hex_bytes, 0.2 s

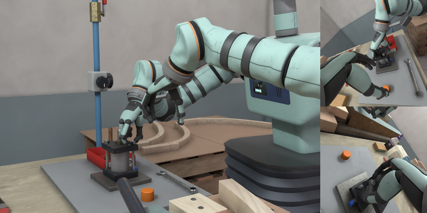R -74 236 889, 0 100 0, -54 0 -84, 12, tips 14 21 90, 16 55 92, 5 36 59. L 12 145 775, 13 97 22, 86 0 -51, 60, tips 12 -3 104, 20 -76 105, 5 -75 105. Base. Camera 346, 0 15 99, 100 0 0

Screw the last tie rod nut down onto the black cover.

8047FE7ED8057FF68EDE980D8038017F28017FE8007FF812800800800800800800418800800800800800800800800800800800800
